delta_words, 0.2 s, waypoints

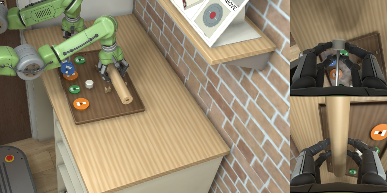R 11 1146 1255, 19 98 7, -90 20 -39, 38, tips 19 -26 146, 18 28 146, -18 28 146, -18 -26 146. L -180 1162 1492, 1 95 32, 100 -2 4, 26, tips 18 21 146, 18 -22 146, -18 -4 144, -18 2 144. Base. Camera 1272, 8 71 70, 99 -12 0

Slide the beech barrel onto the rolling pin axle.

R right 3 down 1 near 53 tipright 1 close 14t500526490i500463483m500463483r500536484 L right 1 down 7 near 19 tipnear 1 ccw 6 tipleft 5 close 14t501476489i501536482m500529480r500471479 B500500500
